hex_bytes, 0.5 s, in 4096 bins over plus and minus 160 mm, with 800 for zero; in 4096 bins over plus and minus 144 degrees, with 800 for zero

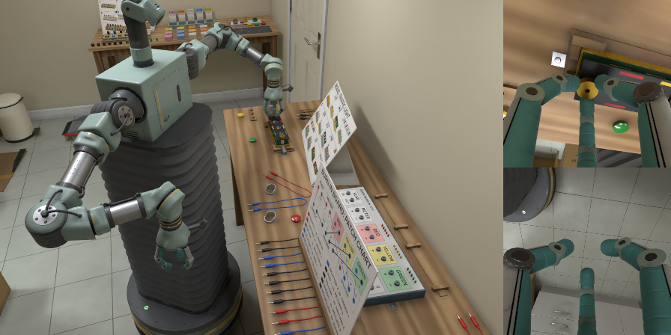R -254 908 802, -2 100 -1, -9 -2 -100, 35, tips 0 -25 147, 22 13 147, -22 13 147. L 69 944 1752, 0 100 0, 80 0 -60, 20, tips 0 18 146, 15 -9 146, -15 -9 146. Base. Camera 1016, -2 58 81, 100 4 0

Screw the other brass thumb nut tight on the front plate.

800800800800800800C0B8008008008008008008008008008028008067FF809B7CF758008008007F680E7F9800800800800800800
